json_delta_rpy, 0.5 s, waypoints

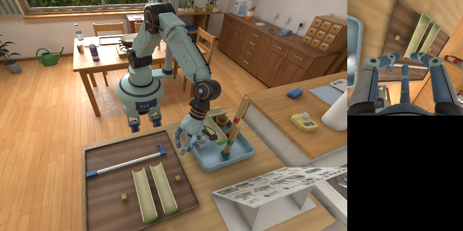R 595 21 208, 19 -34 -92, -15 -94 31, 28, tips 0 -22 146, 19 11 146, -19 11 146. Base. Camera 938 -187 773, -65 29 -70, 37 93 5

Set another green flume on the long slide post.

{"arm": {"position": {"x": 40.7, "y": -73.9, "z": -108.4}, "rotation": {"roll": 4.0, "pitch": 4.2, "yaw": 5.9}, "grip": 0.20, "thumb": {"thumb_x": 0.0, "thumb_y": -0.4, "thumb_z": 0.5}, "index": {"index_x": -0.3, "index_y": -0.5, "index_z": 0.0}, "middle": {"middle_x": 0.1, "middle_y": -0.1, "middle_z": 0.0}}, "base": {"forward": 0.1, "left": 0.0, "turn_left": 0.0}}
